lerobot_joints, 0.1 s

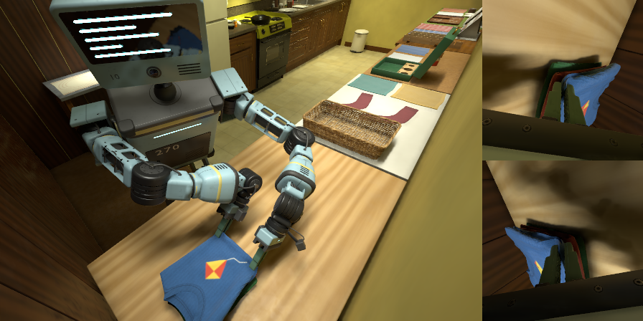R joints 120 -16 -113 76 83 -111 72, 460 6 58, 24 -68 -69, -21 66 -72, 8. L joints 95 34 -75 85 93 -48 -121, 610 57 59, 23 -69 -69, 22 -65 73, 7. Torso joints 389. Base. Camera 869 -94 766, -67 32 -67, 46 89 -4
{"right_j1.pos": 119.7, "right_j2.pos": -15.5, "right_j3.pos": -113.4, "right_j4.pos": 76.3, "right_j5.pos": 82.7, "right_j6.pos": -111.4, "right_j7.pos": 71.7, "right_grip.pos": 7, "left_j1.pos": 94.9, "left_j2.pos": 33.8, "left_j3.pos": -74.9, "left_j4.pos": 85.1, "left_j5.pos": 93.2, "left_j6.pos": -47.8, "left_j7.pos": -121.5, "left_grip.pos": 6, "t1.pos": 389.4, "forward.pos": 0.0, "left.pos": 0.0, "turn_left.pos": 0.0}

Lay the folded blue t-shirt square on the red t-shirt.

{"right_j1.pos": 119.9, "right_j2.pos": -15.1, "right_j3.pos": -113.0, "right_j4.pos": 76.7, "right_j5.pos": 82.9, "right_j6.pos": -111.2, "right_j7.pos": 71.6, "right_grip.pos": 26, "left_j1.pos": 95.5, "left_j2.pos": 33.3, "left_j3.pos": -75.1, "left_j4.pos": 84.7, "left_j5.pos": 93.1, "left_j6.pos": -48.7, "left_j7.pos": -120.8, "left_grip.pos": 26, "t1.pos": 389.3, "forward.pos": 0.0, "left.pos": 0.0, "turn_left.pos": 0.0}
